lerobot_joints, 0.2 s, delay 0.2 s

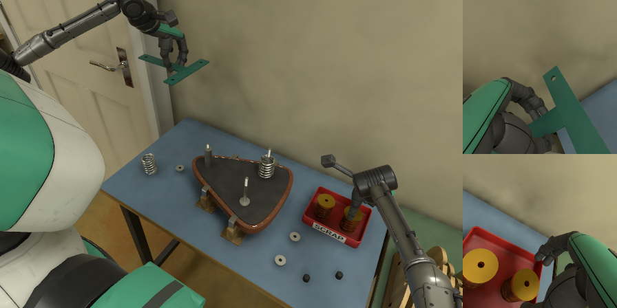R joints 108 65 -109 92 66 -51 48, 607 -361 899, -1 0 -100, 99 -17 -1, 60, tips 15 9 124, 24 84 125, 7 85 125, -10 40 64, -21 39 59. L joints 109 47 -77 86 73 -82 37, 622 228 1117, 0 0 -100, -100 0 0, 24, tips 15 -28 124, 23 -67 125, 7 -67 125, -10 -43 56, -22 -42 51. Torso joints 226. Base. Camera 36 -315 1514, 63 37 -69, 53 -85 2
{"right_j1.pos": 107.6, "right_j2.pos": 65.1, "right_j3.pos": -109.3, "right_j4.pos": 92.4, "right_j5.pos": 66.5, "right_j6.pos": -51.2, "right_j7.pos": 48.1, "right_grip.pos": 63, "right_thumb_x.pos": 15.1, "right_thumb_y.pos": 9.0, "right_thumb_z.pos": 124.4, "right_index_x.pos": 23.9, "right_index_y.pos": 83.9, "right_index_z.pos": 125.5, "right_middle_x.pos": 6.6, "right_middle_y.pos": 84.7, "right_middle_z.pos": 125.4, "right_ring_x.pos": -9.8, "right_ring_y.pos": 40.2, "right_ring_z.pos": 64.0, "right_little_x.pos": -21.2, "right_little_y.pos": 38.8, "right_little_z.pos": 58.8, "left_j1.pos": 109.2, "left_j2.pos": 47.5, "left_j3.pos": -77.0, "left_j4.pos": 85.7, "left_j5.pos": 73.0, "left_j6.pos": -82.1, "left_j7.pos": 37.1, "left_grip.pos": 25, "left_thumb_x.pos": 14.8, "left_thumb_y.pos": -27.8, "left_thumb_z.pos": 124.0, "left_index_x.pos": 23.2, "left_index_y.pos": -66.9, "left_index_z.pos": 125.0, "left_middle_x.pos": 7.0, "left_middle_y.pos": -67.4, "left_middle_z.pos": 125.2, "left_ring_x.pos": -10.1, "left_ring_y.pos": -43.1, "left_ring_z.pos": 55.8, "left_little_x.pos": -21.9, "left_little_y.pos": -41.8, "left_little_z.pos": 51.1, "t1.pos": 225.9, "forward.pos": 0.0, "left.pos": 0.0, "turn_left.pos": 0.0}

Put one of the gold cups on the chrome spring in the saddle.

{"right_j1.pos": 106.8, "right_j2.pos": 65.1, "right_j3.pos": -109.5, "right_j4.pos": 92.5, "right_j5.pos": 65.5, "right_j6.pos": -50.5, "right_j7.pos": 48.8, "right_grip.pos": 63, "right_thumb_x.pos": 15.3, "right_thumb_y.pos": 8.5, "right_thumb_z.pos": 124.4, "right_index_x.pos": 23.9, "right_index_y.pos": 84.1, "right_index_z.pos": 125.5, "right_middle_x.pos": 6.5, "right_middle_y.pos": 85.3, "right_middle_z.pos": 125.4, "right_ring_x.pos": -9.8, "right_ring_y.pos": 40.2, "right_ring_z.pos": 66.0, "right_little_x.pos": -21.2, "right_little_y.pos": 38.8, "right_little_z.pos": 59.3, "left_j1.pos": 109.3, "left_j2.pos": 47.4, "left_j3.pos": -76.9, "left_j4.pos": 85.7, "left_j5.pos": 73.0, "left_j6.pos": -82.3, "left_j7.pos": 37.1, "left_grip.pos": 10, "left_thumb_x.pos": 17.0, "left_thumb_y.pos": -52.9, "left_thumb_z.pos": 114.9, "left_index_x.pos": 21.7, "left_index_y.pos": -53.9, "left_index_z.pos": 121.0, "left_middle_x.pos": 5.8, "left_middle_y.pos": -56.1, "left_middle_z.pos": 121.1, "left_ring_x.pos": -10.2, "left_ring_y.pos": -43.4, "left_ring_z.pos": 55.5, "left_little_x.pos": -21.3, "left_little_y.pos": -41.0, "left_little_z.pos": 51.7, "t1.pos": 226.0, "forward.pos": -0.1, "left.pos": -0.1, "turn_left.pos": 0.0}
